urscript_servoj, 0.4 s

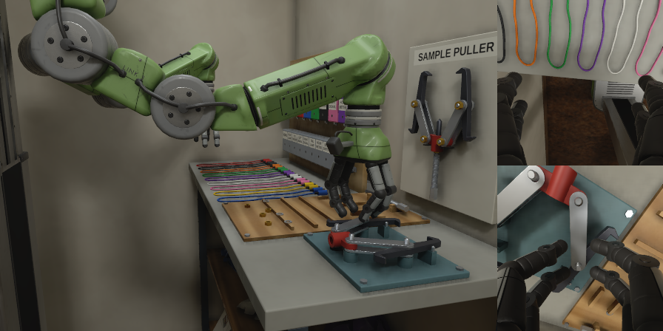R joints 9 4 44 61 126 141 1, 537 -271 57, 0 1 -100, -43 90 1, 25, tips 18 -21 146, 18 19 147, -18 19 146, -18 -20 147. L joints 27 -35 85 64 64 -153 127, 393 355 119, 0 0 -100, 0 -100 0, 126, tips 18 74 147, 18 -74 147, -18 -74 147, -18 74 147. Torso joints 777. Base. Camera 153 -828 259, 30 94 -18, 95 -31 -1
servoj([0.1627, 0.0750, 0.7682, 1.0633, 2.1945, 2.4585, 0.0163]) # right
rq_move(205) # right
set_thumb([0.018, -0.021, 0.146]) # right
set_index([0.018, 0.019, 0.147]) # right
set_middle([-0.018, 0.019, 0.146]) # right
set_ring([-0.018, -0.020, 0.147]) # right
servoj([0.4675, -0.6060, 1.4818, 1.1237, 1.1158, -2.6624, 2.2193]) # left
rq_move(0) # left
set_thumb([0.018, 0.074, 0.147]) # left
set_index([0.018, -0.074, 0.147]) # left
set_middle([-0.018, -0.074, 0.147]) # left
set_ring([-0.018, 0.074, 0.147]) # left
set_torso([0.777])
set_base([0.000, 0.000, 0.0000])

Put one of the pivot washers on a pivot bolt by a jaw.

servoj([0.0174, 0.3356, 0.6803, 0.8393, 2.2599, 2.3627, -0.2437]) # right
rq_move(176) # right
set_thumb([0.018, -0.028, 0.146]) # right
set_index([0.018, 0.027, 0.147]) # right
set_middle([-0.018, 0.029, 0.147]) # right
set_ring([-0.018, -0.028, 0.147]) # right
set_base([0.000, 0.000, 0.0002])
